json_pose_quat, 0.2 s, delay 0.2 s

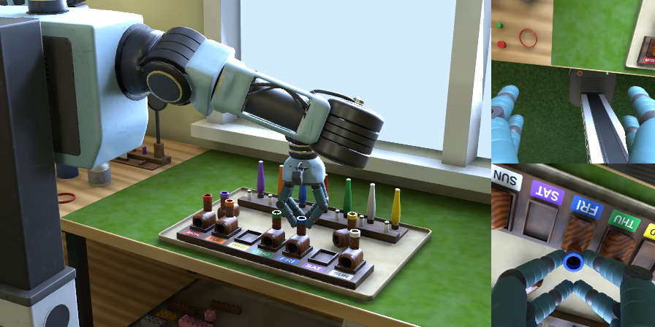R 386 -319 863, -3 -2 -100, -24 97 -2, 13, tips 19 -14 130, 19 15 130, -19 7 127, -19 -7 128. L 323 181 1087, 0 0 -100, 0 -100 0, 112, tips 19 66 131, 19 -66 131, -19 -66 131, -19 66 131. Base. Camera -828 -816 1439, 84 43 -33, 46 -89 -1
{"right": {"position": [0.386, -0.319, 0.863], "rotation": [0.016, 0.121, -0.993, 0.010], "gripper": 0.013, "thumb": [0.019, -0.014, 0.130], "index": [0.019, 0.015, 0.130], "middle": [-0.019, 0.007, 0.127], "ring": [-0.019, -0.007, 0.128]}, "left": {"position": [0.323, 0.181, 1.087], "rotation": [0.001, -1.000, 0.000, 0.001], "gripper": 0.112, "thumb": [0.019, 0.066, 0.131], "index": [0.019, -0.066, 0.131], "middle": [-0.019, -0.066, 0.131], "ring": [-0.019, 0.066, 0.131]}, "base": [0.000, 0.000, 0.000]}

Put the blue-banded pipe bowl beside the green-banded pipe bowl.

{"right": {"position": [0.386, -0.319, 0.864], "gripper": 0.016, "thumb": [0.019, -0.016, 0.130], "index": [0.019, 0.017, 0.130], "middle": [-0.019, 0.009, 0.127], "ring": [-0.019, -0.009, 0.128]}, "left": {"rotation": [0.000, -1.000, 0.000, 0.001]}}
